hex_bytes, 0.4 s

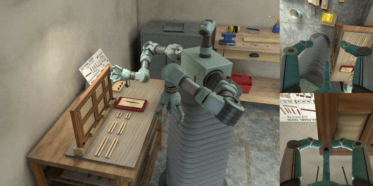R -229 903 1702, -96 0 27, -23 -50 -83, 28, tips 0 -23 132, 19 11 133, -19 11 132. L 120 777 1010, 0 100 0, -94 0 -33, 80, tips 0 48 146, 41 -24 147, -41 -24 147. Base. Camera 2012, -1 53 85, 100 3 0

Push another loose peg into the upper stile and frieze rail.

7BD7CF708820837800CD9800800800800800800800800800800800800800800800703800800800800800800800800800800800800
